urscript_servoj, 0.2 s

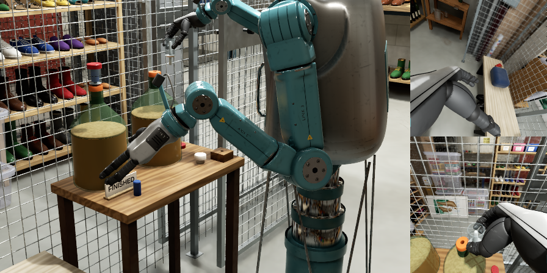R joints 39 58 -14 116 48 -72 80, 564 -329 416, 36 51 -78, 82 -58 0, 32, tips 15 22 124, 21 69 126, 4 70 125. L joints -8 2 37 144 18 -82 89, 385 409 292, 78 -33 -53, -11 -91 41, 96, tips 15 12 123, 21 -106 124, 4 -106 125. Torso joints 282. Base. Camera -132 1377 705, 30 -90 -32, -95 -32 0
servoj([0.6809, 1.0190, -0.2508, 2.0226, 0.8456, -1.2617, 1.3946]) # right
rq_move(171) # right
set_thumb([0.015, 0.022, 0.124]) # right
set_index([0.021, 0.069, 0.126]) # right
set_middle([0.004, 0.070, 0.125]) # right
servoj([-0.1439, 0.0394, 0.6476, 2.5093, 0.3107, -1.4394, 1.5455]) # left
rq_move(0) # left
set_thumb([0.015, 0.012, 0.123]) # left
set_index([0.021, -0.106, 0.124]) # left
set_middle([0.004, -0.106, 0.125]) # left
set_torso([0.282])
set_base([0.000, 0.000, 0.0000])

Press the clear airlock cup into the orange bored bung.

servoj([0.7380, 0.9707, -0.2958, 1.9921, 0.8071, -1.2879, 1.3979]) # right
rq_move(210) # right
set_thumb([0.016, 0.036, 0.121]) # right
set_index([0.021, 0.060, 0.123]) # right
set_middle([0.004, 0.064, 0.123]) # right
servoj([-0.1429, 0.0404, 0.6471, 2.5073, 0.3105, -1.4392, 1.5455]) # left
set_base([0.000, 0.000, 0.0001])
